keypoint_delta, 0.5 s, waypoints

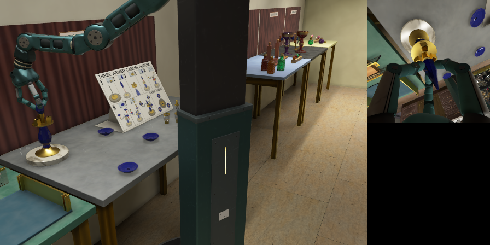R -572 360 1190, 26 96 3, 96 -26 10, 21, tips 0 -18 149, 19 11 150, -15 9 149. Base. Camera 587, -1 35 94, 100 2 0

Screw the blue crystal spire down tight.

R577476537512496503483504504t500524484i463478471m532482473 B500500500
